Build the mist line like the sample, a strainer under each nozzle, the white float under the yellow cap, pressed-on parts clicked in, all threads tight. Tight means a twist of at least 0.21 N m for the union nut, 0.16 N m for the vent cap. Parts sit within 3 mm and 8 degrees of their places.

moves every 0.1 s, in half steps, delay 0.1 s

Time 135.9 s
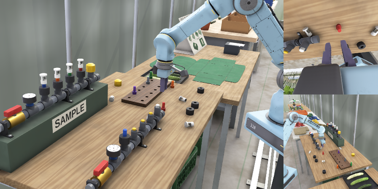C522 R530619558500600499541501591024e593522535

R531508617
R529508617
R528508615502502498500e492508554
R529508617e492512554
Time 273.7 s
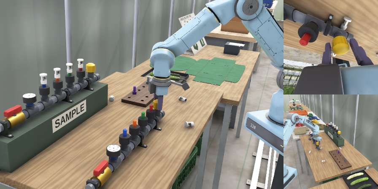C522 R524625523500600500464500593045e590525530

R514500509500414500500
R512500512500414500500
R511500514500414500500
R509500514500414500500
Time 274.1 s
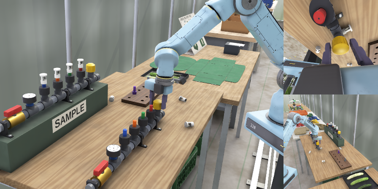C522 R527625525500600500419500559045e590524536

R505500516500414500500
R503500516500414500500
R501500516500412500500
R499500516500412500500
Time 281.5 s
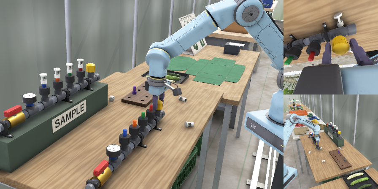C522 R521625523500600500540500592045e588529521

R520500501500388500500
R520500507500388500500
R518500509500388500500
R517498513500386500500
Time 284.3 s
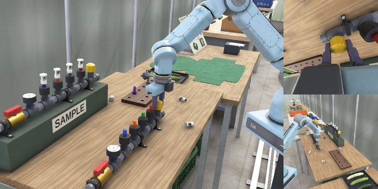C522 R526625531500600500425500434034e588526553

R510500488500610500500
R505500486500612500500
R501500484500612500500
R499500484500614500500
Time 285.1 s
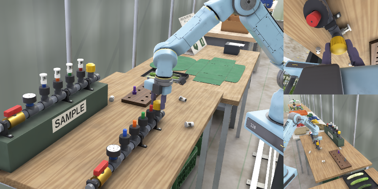C522 R525625525500600500444500583034e590525532

R484500495500614500500
R484500499500614500500
R482500503500614500500
R484500505500612500500
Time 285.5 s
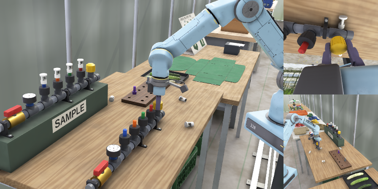C522 R522625524500600500518500598034e589527525

R484500509500612500500
R486500513500614500500
R491500514500614500500
R493500516500614500500
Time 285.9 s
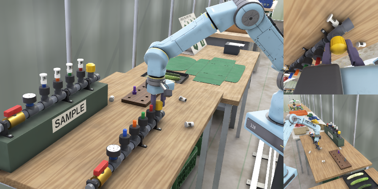C522 R519625526500600500587500550034e588531517

R497500516500612500500
R501500518500612500500
R505500518500612500500
R507500516500614498500
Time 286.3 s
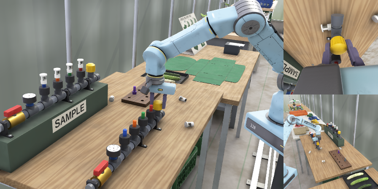C522 R519625530500600500594500467034e588535509

R511500514500614498500
R512500512500610500500
R512500508500596500500
R510500504500576500500e503524466
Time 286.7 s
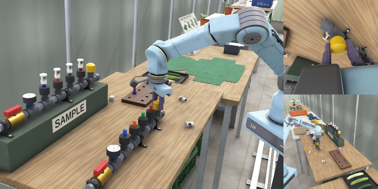C522 R521626533500600500530500405034e589542499

R506500502500542500500e501516478
R502500502500514500500
hold
R500500500
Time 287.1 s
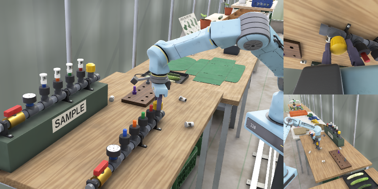C522 R522626533500600500511500401034e589544496

R500500500500500500510
hold
R500500500
hold
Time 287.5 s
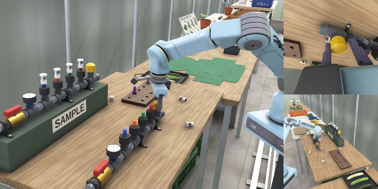C522 R522625533500600500511500401045e589544496

R498500500500492500500
R494500502500464500500
R488500502500434500500
R484500499500412500500
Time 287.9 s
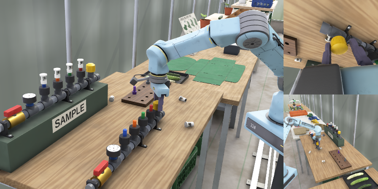C522 R521626533500600500530500404045e588543497

R484500491500398500500
R485500485500394500500
R489500484500392500500
R493500482500392500500
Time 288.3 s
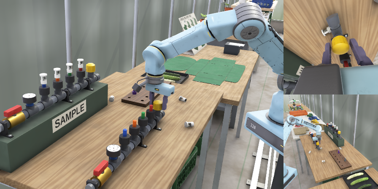C522 R518626531500600500588500452045e587538506

R497500480500392500500
R501498480500392500500
R505498482500394500500
R509500484500394500500
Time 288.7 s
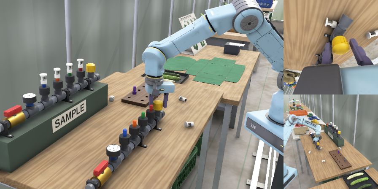C522 R517625527500600500595500532045e587534514

R513502483500392500500
R516500487500392500500
R518500491500392500500
R520500495500392500500
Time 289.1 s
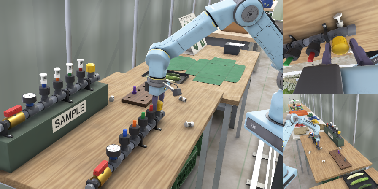C522 R520626524500600500540500592045e588529521

R520500499500394500500
R520498503500394500500
R520500507500392500500
R516500511500392500500
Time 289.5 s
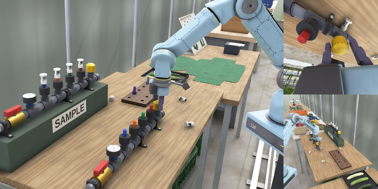C522 R525626524500600500460500592045e589526530

R515500513500392500500
R511500516500394500500
R507500518500394500500
R505500520500394500500
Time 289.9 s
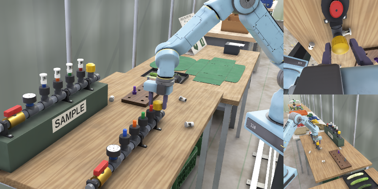C522 R528625527500600500406500533045e590524539

R501500522498392500500
R495500520498392500500
R491500518500392500500
R489500516500392500500
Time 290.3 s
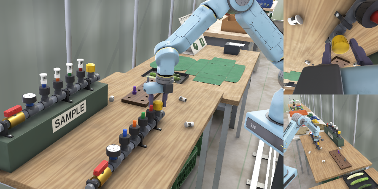C522 R527626531500600500412500453045e589525550

R487500515498396500500
R486502509500408500500
R486500501500426500500
R492500498500460500500
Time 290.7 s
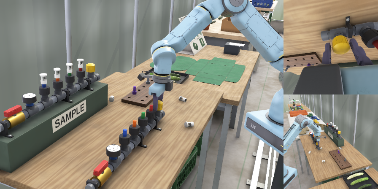C522 R524626533500600500467500406045e587528558

R498500500500488500500
R500500500
hold
R500500500500500500485
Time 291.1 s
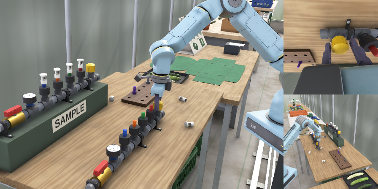C522 R524626533500600500478500402045e586529560

hold
hold
hold
hold
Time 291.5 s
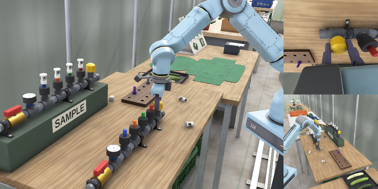C522 R524626533500600500478500402035e586529559

hold
R502500506500508500492
R506500502500538500500
R510502500500568500500
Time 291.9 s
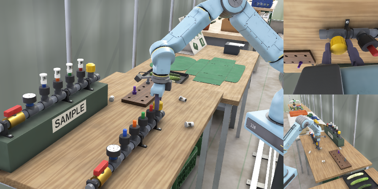C522 R524626532500600500472500404035e586529559

R512502496500590500500
R512502494500604500500
R512502490500610500500
R508502488500612500500e510488450
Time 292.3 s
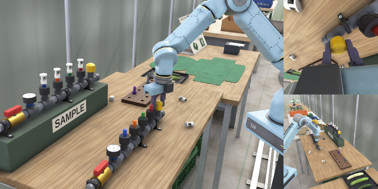C522 R526626531500600500417500444035e588526553

R505502486500612500500
R501502486500612500500
R497502486500610500500
R493502486500612500500
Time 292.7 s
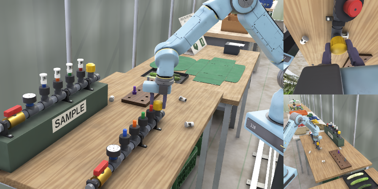C522 R527626527500600500403500526035e589524542

R492502488500612500500
R488502490500612500500
R486502493500610500500
R484502497500612500500
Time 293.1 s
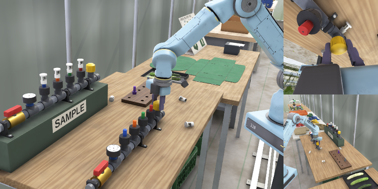C522 R525626524499600500455500589035e590525532

R484502499500612500500
R484502503500610500500
R484502507500610498500
R484502509500612500500
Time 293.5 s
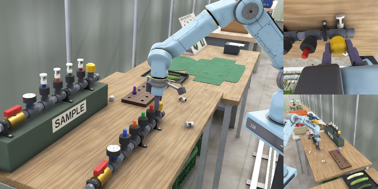C522 R521626524500600500537500593035e589528523

R488502512500612500500
R491502514500610500500
R493502516500610500500
R497502516500610500500
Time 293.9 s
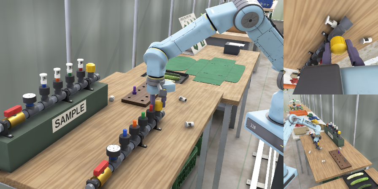C522 R519626527500600500594500533035e588532516

R499502518500612500500
R503502516500610500500
R507502516500612500500
R509502514500608500500e502526458
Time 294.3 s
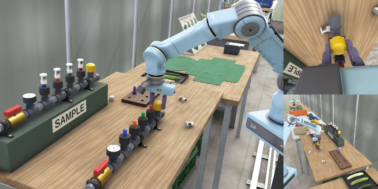C522 R519626531500600500587500451035e587536508

R508500510500594500500e503524462
R508500508500578500500e503520470
R506500506500560500500e501516476
R506500504500546500500
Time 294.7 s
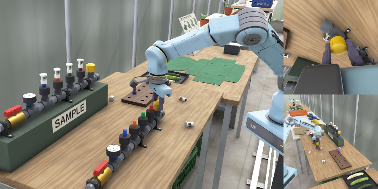C522 R521626532500600500539500408035e588541500

R504500502500526500500
hold
hold
R500500502500504500510
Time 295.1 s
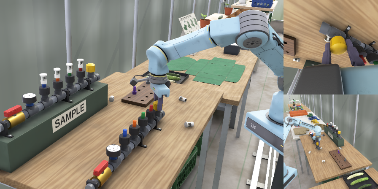C522 R522626533500600500525500403034e588543498

hold
R500502500
hold
R500498500
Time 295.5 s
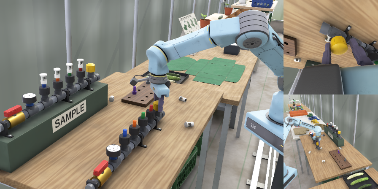C522 R522626533500600500524500403045e588543498

R500488502
R498474504498498500500
R498452502498490498500
R498438502498480494500
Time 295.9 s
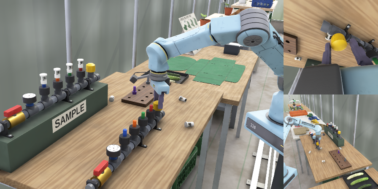C522 R521622533500600499525499403045e589541498

R496454500496458490500
R492478500491438486500
R492494500487430484500
R492500500483428485500
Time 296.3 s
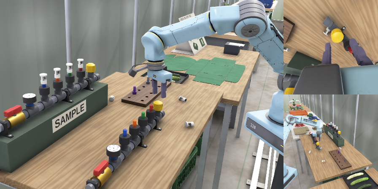C522 R520613533511599496563489423045e587536509

R492502500481428487500
R492502500479428487500
R492500500477430487500
R492502500476430489500
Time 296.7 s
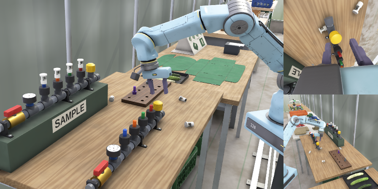C522 R519614533523597491590475463045e582537518

R492502500472432491500
R492500498470432491500
R492500500468432491500
R492502500466434491500
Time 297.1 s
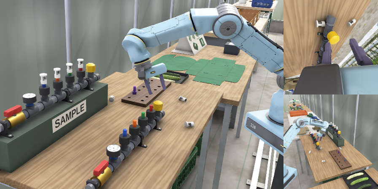C522 R517614533537592486592466519045e576542528

R492500500462436493500
R492502500460436496500
R492504502458436496500
R492514500458440496500
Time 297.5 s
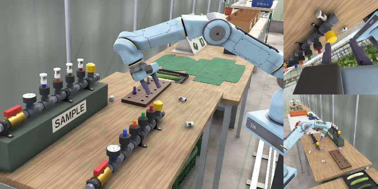C522 R515614534549585482568476569045e570550538

R492544500460448498500
R494570500466460499500
R496578500478476499500
R500570500490488498500
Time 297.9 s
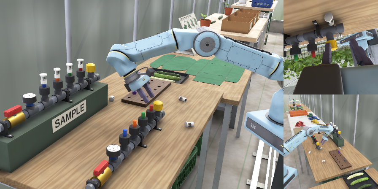C522 R513625534558579478539497592045e564563544

R500550500
R500530500
R500514500
hold
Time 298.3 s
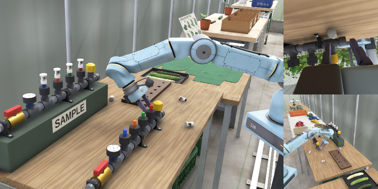C522 R513634534559578478536499593045e561571545

hold
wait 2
R504506496500496500486
R510514492498492500500
R518524489498492500500
